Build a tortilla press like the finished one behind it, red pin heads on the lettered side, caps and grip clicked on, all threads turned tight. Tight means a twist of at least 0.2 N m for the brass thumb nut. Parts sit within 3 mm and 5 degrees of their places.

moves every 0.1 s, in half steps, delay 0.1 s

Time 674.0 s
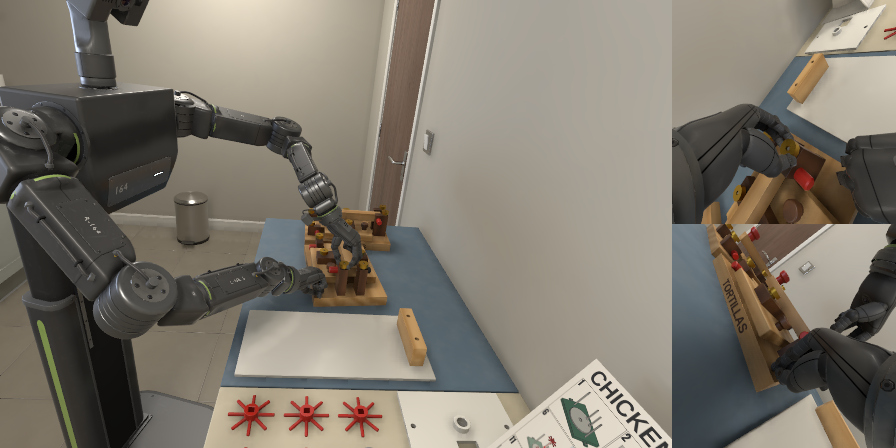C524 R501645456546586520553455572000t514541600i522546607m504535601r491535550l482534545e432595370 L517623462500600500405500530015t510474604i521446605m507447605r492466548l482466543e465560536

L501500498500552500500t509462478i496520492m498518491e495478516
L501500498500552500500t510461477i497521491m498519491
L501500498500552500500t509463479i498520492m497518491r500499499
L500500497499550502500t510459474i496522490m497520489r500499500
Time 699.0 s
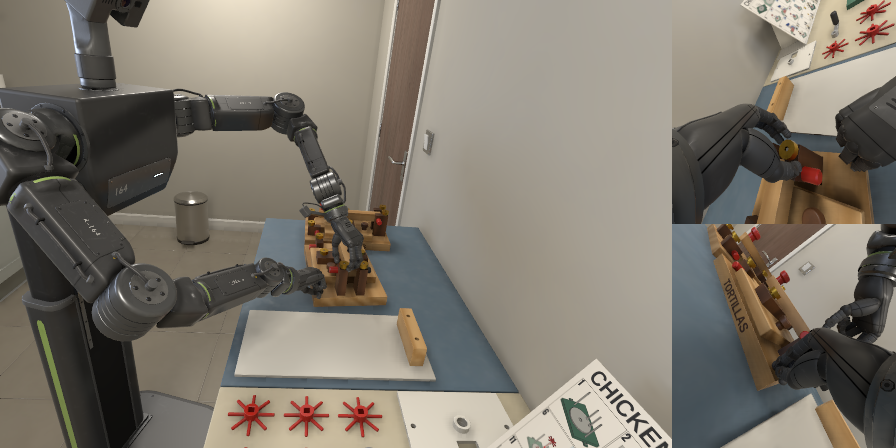C524 R501645455546586520553455572000t515543601i521549607m505535601r492536548l482534544e431595369 L517623462500600500425500566033t513483604i520438605m505437605r492466555l482467550e468544535

Rr500500499l500501499 Lt500502500i500499500m500499500
Rt500507497
Rt500507496 L503502503
Rr500501499l500500499
hold
Rt500507497
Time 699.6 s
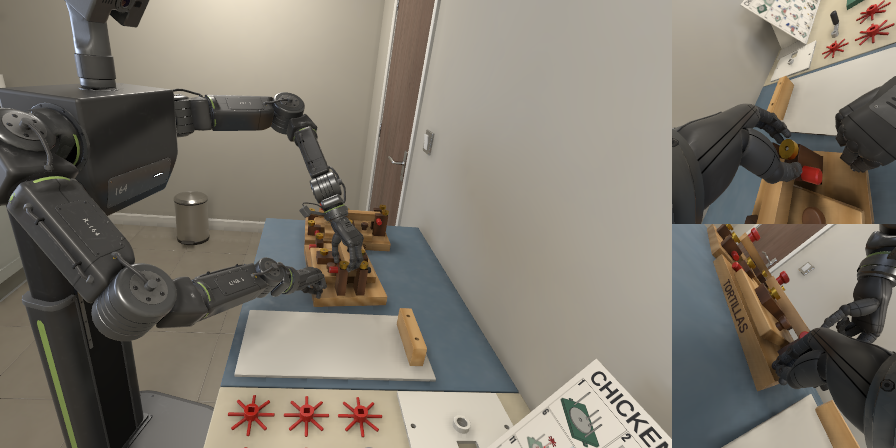C524 R501645456546586521552455572000t515545601i521549607m505534601r492536548l482535543e431595369 L517623462500600500425500566036t512485604i520437605m505436605r492466555l482467550e467544535

hold
Rt499500500i497487496m500503502r499501498l500501499
Rt498494502i498490497m500505503r499500499
Rt498494502i498491498m500505504r500499501l501500501 Lt500495500i500505500m500505500
Rt499497502i498489497m500504503r500498503l501499503
Rt499503499i497486496m500501501 Li500505500m500505500
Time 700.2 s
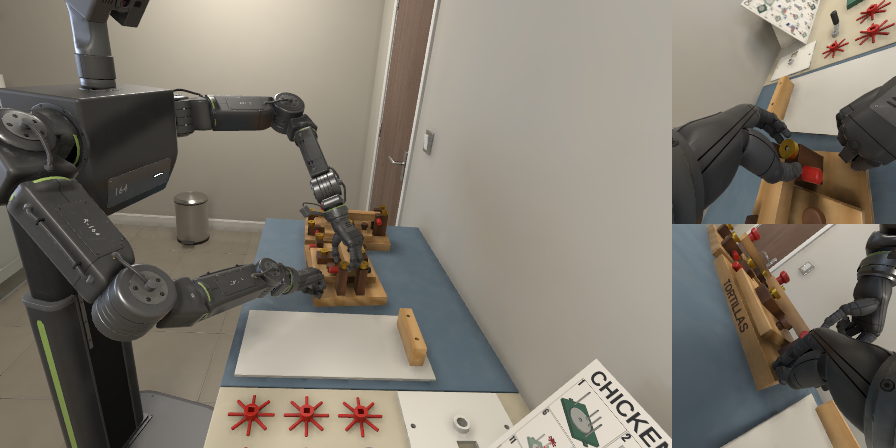C524 R501645455546586520553455572000t514543601i521549607m504535602r491536547l481536542e431595369 L517623462500600500425500566034t512484604i520438605m505437605r492466555l482467550e467544535

Rt500508496i496484494m500498499r500500501l500500501 Lt500496500i500505500m500505500
Rt500505497i496485494m500499499r500501499l500500499 Li500505500m500505500
Ri496485495 Lt500497500i500505500m500505500
Rt500507497i496484494 Lt500497501i499500500m500501500
